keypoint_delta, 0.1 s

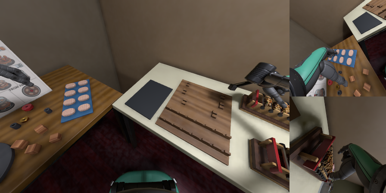R 614 322 283, 65 53 -55, 64 0 77, 51, tips 15 1 124, 15 92 126, 6 43 74, -10 40 66, -22 39 60. L -403 204 191, 1 100 0, -41 0 -91, 96, tips 15 12 123, 21 -106 124, 4 -106 125, -13 -107 122, -28 -104 102. Base. Camera 425, 0 74 67, 100 0 0

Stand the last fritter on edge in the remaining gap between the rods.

R521460492472528499496527528t500487499i500514498m500500500r499500500l500500500 L500500500 B500500500
